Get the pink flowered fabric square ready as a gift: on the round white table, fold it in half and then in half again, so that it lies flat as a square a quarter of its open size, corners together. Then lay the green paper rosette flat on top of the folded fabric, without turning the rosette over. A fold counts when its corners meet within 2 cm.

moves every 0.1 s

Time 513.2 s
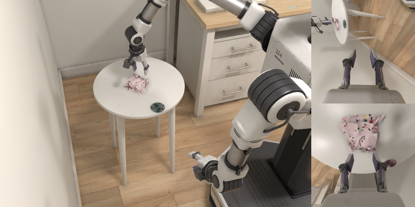C544 R482744557508598516411500546053e528629558 L534732414471562572531578446040e567621378

R509507507483500508500
R506513503489500506500
R503517500
R501518497
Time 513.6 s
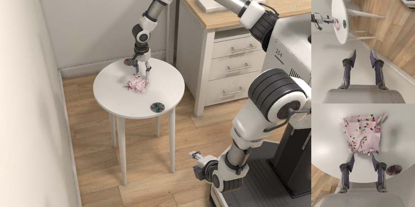C544 R484750558500600500411500545050e533632570 L534732414470562572532578446040e567621377

R500516497
R500513497
R500512498
R500511497
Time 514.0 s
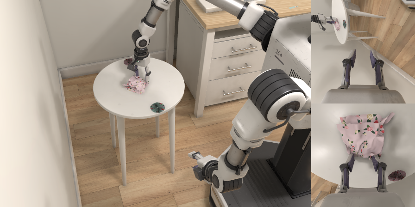C544 R484755558500600500411500546050e529636566 L534732414470562572532578446040e567621378

R499510497500500500506
R500506497
R501503499
hold
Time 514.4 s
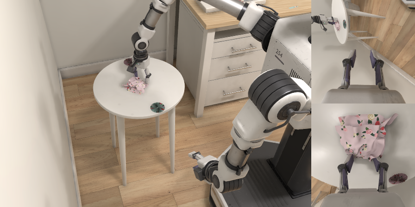C544 R483757557500600500411500545056e527638564 L535732414470562572531578446040e567621378

R502502500500500500506
hold
R501502500
hold
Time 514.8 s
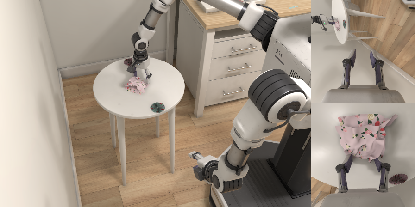C544 R483758557500600500411500545062e527638564 L535732414470562572531578446040e567621378

hold
hold
R502495500
R502489500500500500503
R501484500500500501503
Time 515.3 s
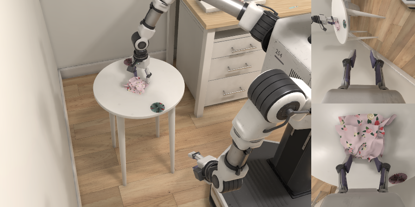C544 R484757557500600500411501545062e528637565 L534732414471562572532578446040e567621378

R501480500
R502478499
R501478498501500499507
R497481492505500497500
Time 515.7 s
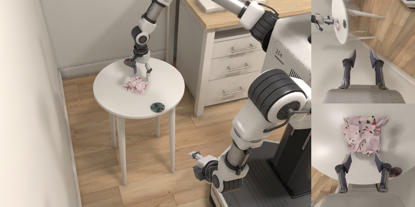C544 R484750557500600500411500545065e531632567 L534732414470562572531578446040e567621377

R492486484510500495512
R489491478513500493500
R490495477513500493500
R494498485509500496500
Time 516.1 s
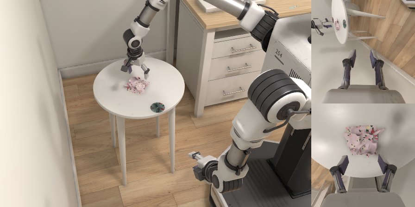C544 R480745551507599513411500545080e525630550 L534732414470562572532578446040e567621378

hold
R501499500
hold
hold
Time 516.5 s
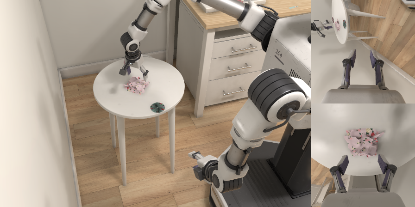C544 R479745548509598518411500545080e524631546 L534732414470562572531578446040e567621378

hold
hold
R501498499
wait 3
R502499500498493500496
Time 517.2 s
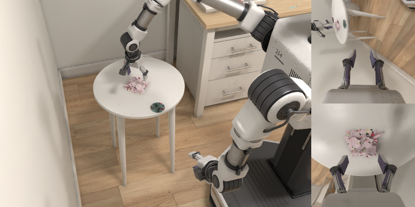C544 R479745548509598518411500545080e524631546 L534732414470562572532578446040e567621378

R502499500496486500492
R501499500495482501500
R501499500495481501496
R501499500495481501500
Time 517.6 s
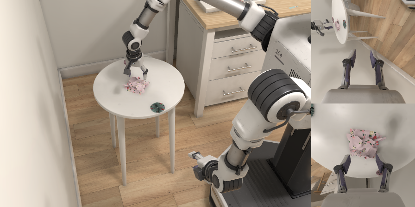C544 R479745548505599514403502525068e525630549 L534732414470562572532578446040e567621378

R501498500495481501496
R502499500495482501500
R502499500496482501497
R501499500496481501500
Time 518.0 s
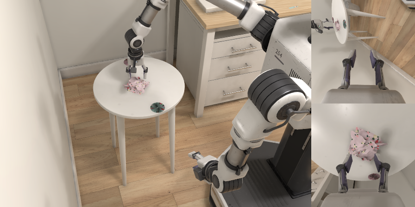C544 R479745548501600508400501500060e527629554 L534732414470562572532578446040e567621378

R501499500497481501496
R501500500497481500500
R501501500497481500497
R501503500497481499500
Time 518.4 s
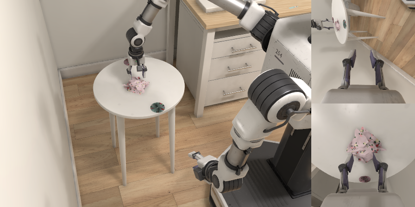C544 R479745548499600504404500473053e528629556 L534732414470562572532578446040e567621378

R502505500497481499500
R502510500498484499500
R501515500498488500500
R501519500499493500500
